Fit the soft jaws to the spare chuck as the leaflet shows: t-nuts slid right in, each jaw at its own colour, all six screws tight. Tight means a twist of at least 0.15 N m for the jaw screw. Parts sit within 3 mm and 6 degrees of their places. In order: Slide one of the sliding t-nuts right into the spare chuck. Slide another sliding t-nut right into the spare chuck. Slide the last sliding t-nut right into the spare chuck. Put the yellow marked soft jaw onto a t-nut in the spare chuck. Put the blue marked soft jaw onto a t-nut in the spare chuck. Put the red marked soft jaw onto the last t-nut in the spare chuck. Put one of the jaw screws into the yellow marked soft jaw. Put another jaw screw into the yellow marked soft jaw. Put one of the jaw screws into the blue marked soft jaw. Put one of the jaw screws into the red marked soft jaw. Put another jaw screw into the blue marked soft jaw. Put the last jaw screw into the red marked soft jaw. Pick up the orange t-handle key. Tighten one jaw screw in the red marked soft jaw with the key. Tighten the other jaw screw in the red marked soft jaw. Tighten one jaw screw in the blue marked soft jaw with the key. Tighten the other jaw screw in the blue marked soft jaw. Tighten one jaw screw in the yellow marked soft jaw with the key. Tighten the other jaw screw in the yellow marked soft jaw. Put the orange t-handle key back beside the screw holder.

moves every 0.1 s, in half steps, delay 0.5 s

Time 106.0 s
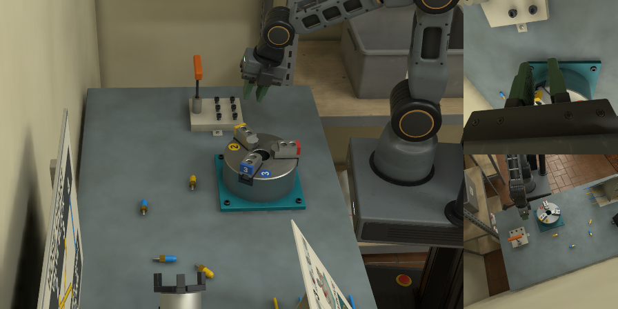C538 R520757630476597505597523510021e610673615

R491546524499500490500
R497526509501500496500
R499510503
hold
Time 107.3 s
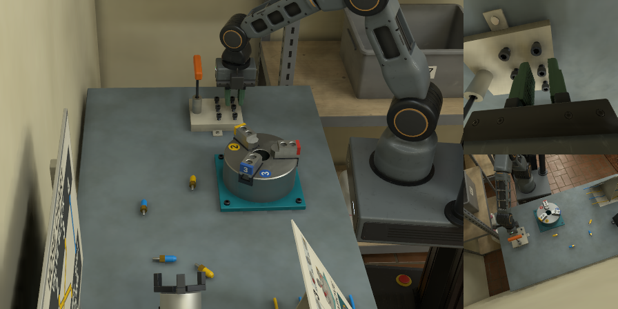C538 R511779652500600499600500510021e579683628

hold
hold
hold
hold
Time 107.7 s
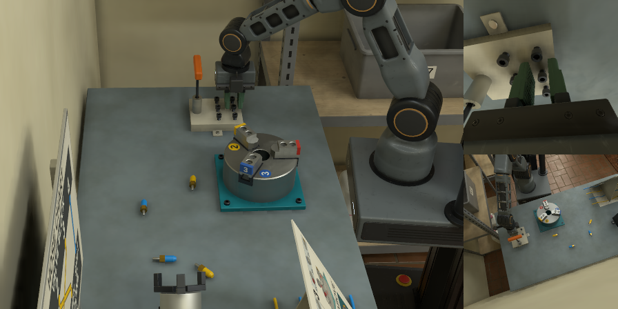C538 R511781652500600499600500510021e578683628

hold
hold
hold
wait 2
R500492500
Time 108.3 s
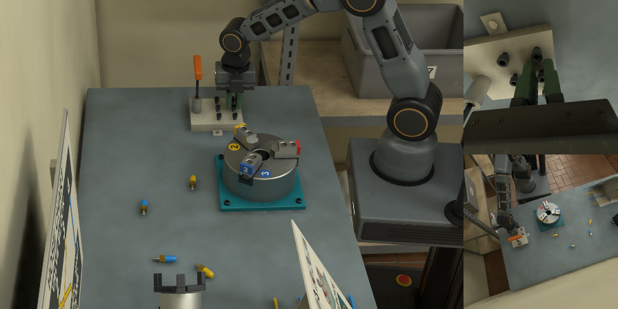C538 R511781652500600499600500510010e578683628

R500484500
R500474500
R499466498500498500500
R501448491501494504500
R502428479503486510500
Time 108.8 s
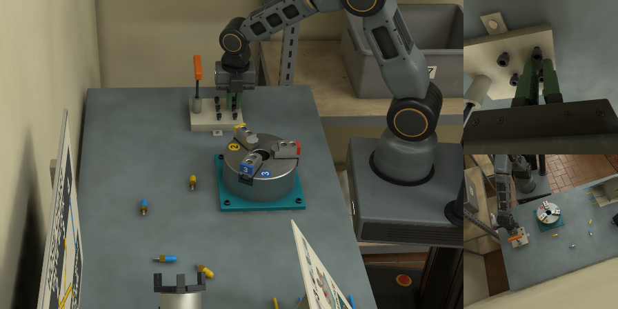C538 R511780652501600499600500510010e578683628

R503414457506482519500
R501412439506478525500
R503420425506474525500
R506434420507474521500
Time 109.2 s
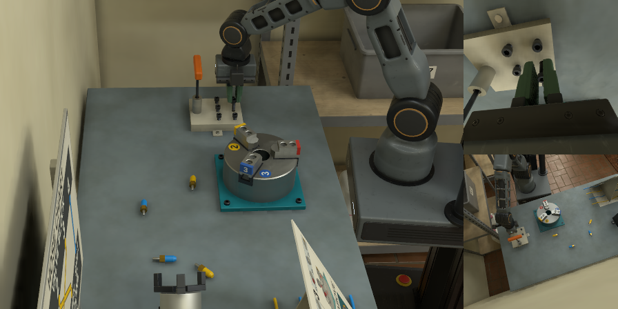C538 R511774652500600500599500511010e580682627

R505456425504474513500
R506476435502476506500
R505492444502480499500
R506498446501480497500
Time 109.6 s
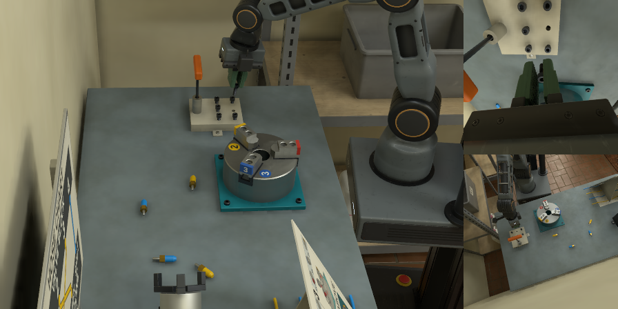C538 R512755640483598503595516527010e597675619

R508502428501474491500
R513502408501468483500
R516504400502466472500
R518506410502468468500
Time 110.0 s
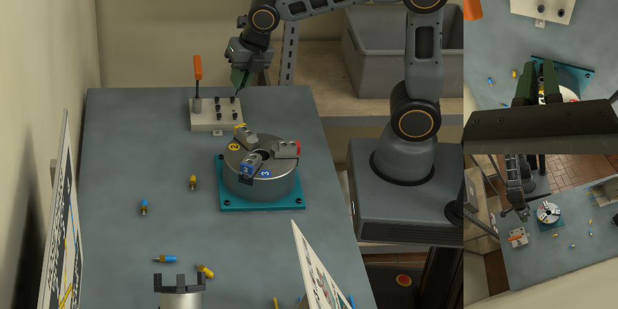C538 R513748627476597503588521542010e605673616

R512516439500476475500
R506526467500484485500
R502520487499492492500
R501508496
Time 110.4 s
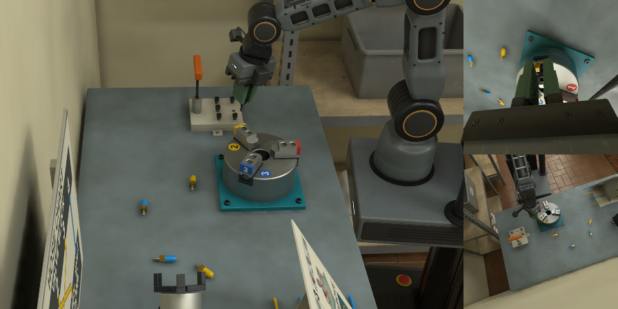C538 R515748610485599500579512559010e605673614

hold
hold
hold
R499504503
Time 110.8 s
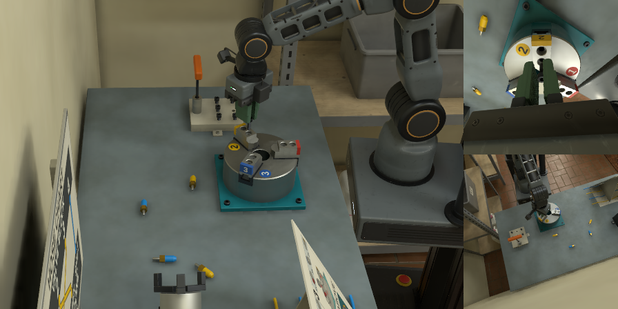C538 R518752599501600500570500572010e597675612

R499506503499500503500
R498506501
R500506500
R502508499
R500510500
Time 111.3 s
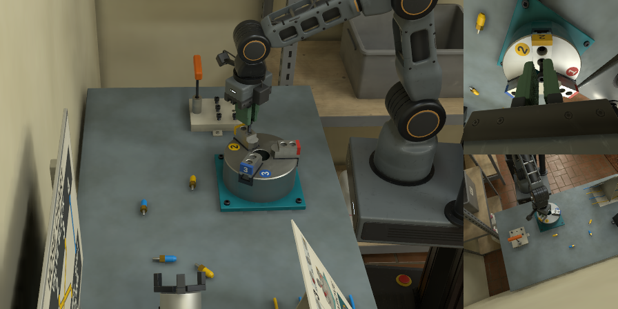C538 R518753599501600500570499572010e596675612

R500510500
R500510500
R500510500
R500510500
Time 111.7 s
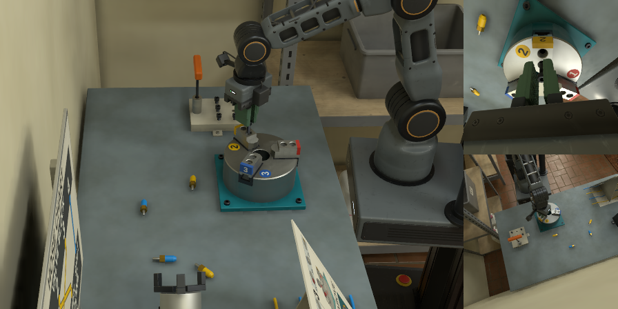C538 R517754599500600499570501572010e596675612

R500510500
R500510500
R500510500
R501512502
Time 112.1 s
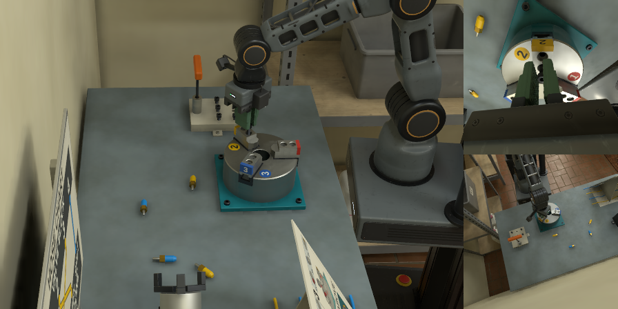C538 R517756599500600499570501572010e596675612

R501510502
R500508500
hold
hold
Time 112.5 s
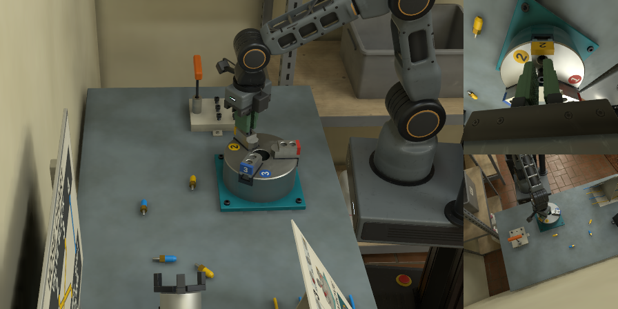C538 R517758599500600499570501572010e595675611

hold
R500498500500500500510
R500498500500500500505
hold
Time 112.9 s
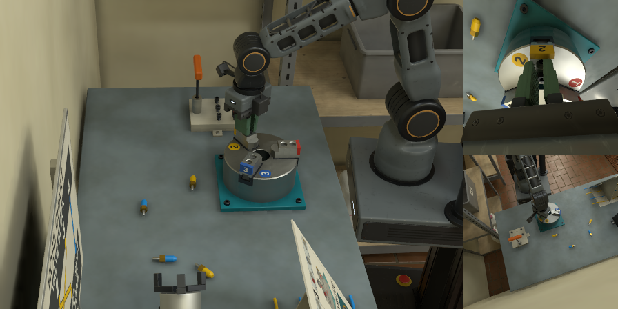C538 R518760599500600499570500572010e594675611

hold
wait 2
R500500500500500500504
hold
hold
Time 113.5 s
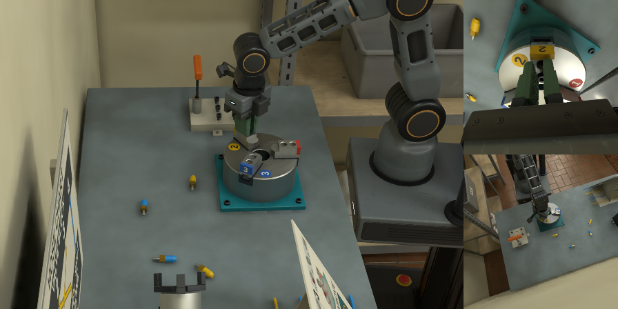C538 R518760599500600499570500572015e594675611

hold
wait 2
R500494500
R500484500
R497476509499504503503
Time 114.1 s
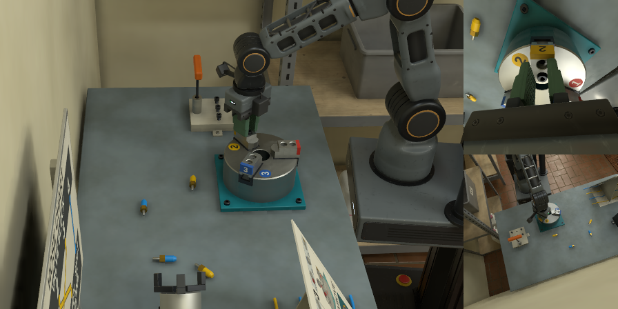C538 R518760599500600499570500572019e594675611

R496474527499512509500
R493480538500516513500
R494488540500514513500
R491496545500514513500
R488500562500520515500
R488500569500522513500
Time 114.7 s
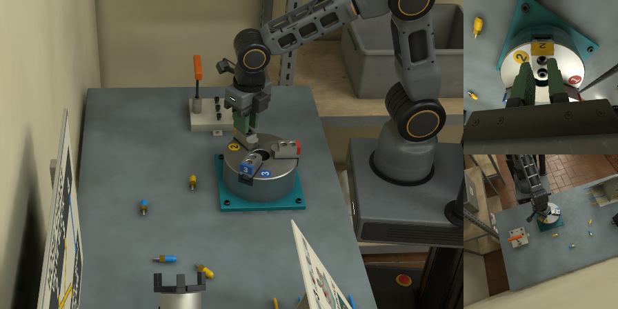C538 R517757599499600499570501571019e595675612

R490500560498518507500
R494502552499516503500
R494506554500518500500
R493522563501522496500
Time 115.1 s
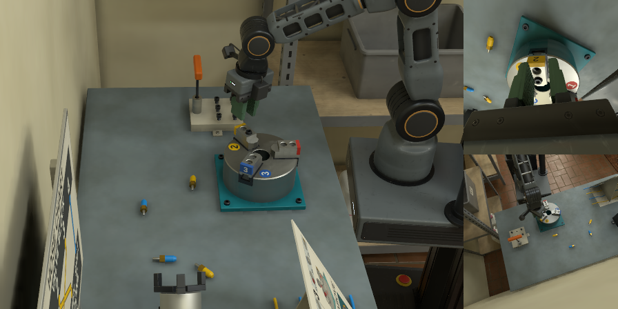C538 R516754608490599499577508563022e600674614

R491548576498524488500
R491568578496524482500
R495576569496522480500
R498570547497516484500
